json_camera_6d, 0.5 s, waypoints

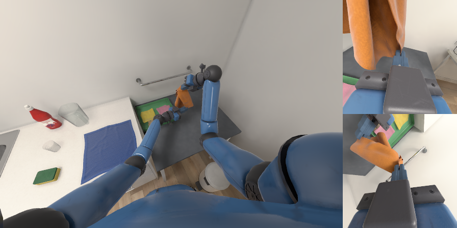R 73 -164 698, -49 6 87, -86 -20 -47, 2. L 106 -38 843, 85 -35 40, 52 67 -52, 2. Base. Head -10 52. Camera 1630, 0 -61 -79
{"right": {"position": [0.073, -0.164, 0.698], "rotation": [-0.150, 0.978, -0.147, -0.861, -0.203, -0.467], "gripper": 0.002}, "left": {"position": [0.106, -0.038, 0.843], "rotation": [0.088, -0.654, -0.751, 0.521, 0.673, -0.525], "gripper": 0.002}, "base": [0.000, 0.000, 0.000], "head": [-0.176, 0.909]}

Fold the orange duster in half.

{"right": {"position": [0.105, -0.174, 0.709], "rotation": [-0.276, 0.920, -0.279, -0.813, -0.378, -0.442], "gripper": 0.003}, "left": {"position": [0.099, -0.047, 0.829], "rotation": [0.087, -0.706, -0.703, 0.545, 0.624, -0.559], "gripper": 0.003}, "base": [0.000, 0.000, 0.000], "head": [-0.176, 0.909]}
